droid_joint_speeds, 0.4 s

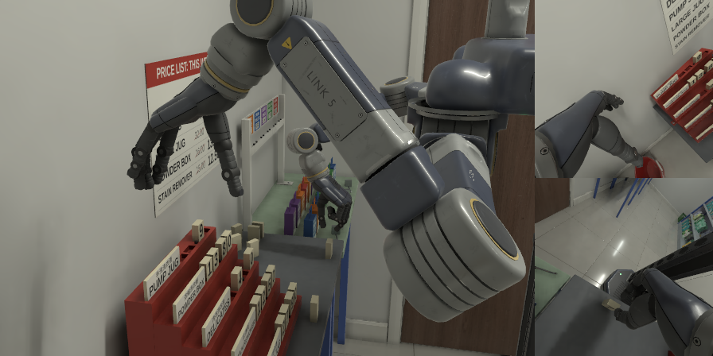R joints 50 83 -108 90 98 -95 -148, 386 -274 90, 17 2 -99, -98 -14 -17, 10, tips 14 29 124, 15 65 125, 6 44 74, -10 40 66, -21 39 60. L joints 92 88 -44 104 92 -99 11, 374 417 411, 0 0 -100, -100 0 0, 96, tips 15 12 123, 21 -106 124, 4 -106 125, -13 -107 122, -28 -104 102. Torso joints 634. Base. Camera 44 961 610, 37 -88 -30, -92 -39 0

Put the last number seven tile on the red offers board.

[-0.01, -0.05, -0.03, -0.04, -0.04, 0.03, -0.02, 0.89, 0.000, 0.000, 0.000, 0.000, 0.000, 0.000, 0.000, 0.000, 0.000, 0.000, 0.000, 0.000, 0.000, 0.000, 0.000, 0.00, 0.00, 0.00, 0.00, 0.00, 0.00, 0.00, 0.00, 0.000, 0.000, 0.000, 0.000, 0.000, 0.000, 0.000, 0.000, 0.000, 0.000, 0.000, 0.000, 0.000, 0.000, 0.000, 0.000, 0.000, 0.000, 0.000]
